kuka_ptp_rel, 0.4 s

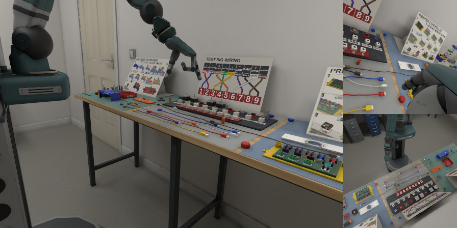R joints 33 12 122 9 1, 489 -265 222, 0 1 -100, 83 -56 0, 72, tips 15 -12 123, 16 105 124, 6 44 74. Torso joints 641. Base. Camera 24 -863 297, 55 79 -27, 82 -57 3

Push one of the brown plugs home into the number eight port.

PTP_REL {A1 0.02, A2 -0.13, A3 0.12, A4 -0.03, A5 -0.01}
SET_base({forward 110.5, left -3.7, turn_left -4.01})
